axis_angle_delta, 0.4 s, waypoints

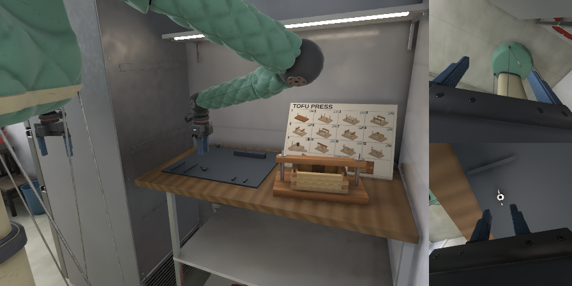R 635 -272 902, 0 0 -100, 96 -27 0, 35. L 367 229 965, 0 0 -100, 0 -100 0, 110. Base. Camera -424 -631 1265, 92 27 -28, 26 -96 -5

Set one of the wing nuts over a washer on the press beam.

right position: -0.1 0.1 -4.9; rotation: 0.08 0.01 1.00 0.7
left position: 0.0 0.0 0.0
base: 0.0 0.0 0.0
